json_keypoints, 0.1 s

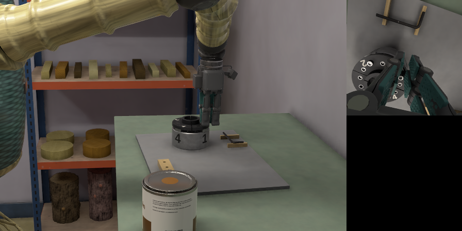R 699 42 96, 0 0 -100, -1 -100 0, 12. Base. Camera 300 -1291 517, 21 94 -29, 98 -21 2
{"arm": {"points": [698.2, 42.0, 216.1, 698.7, 57.8, 96.1, 698.4, 25.7, 96.2]}, "base": [0.0, 0.0, 0.000]}

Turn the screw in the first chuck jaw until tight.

{"arm": {"points": [697.6, 37.9, 215.9, 700.7, 50.8, 95.9, 695.1, 24.3, 95.9]}, "base": [-0.1, 0.0, 0.000]}
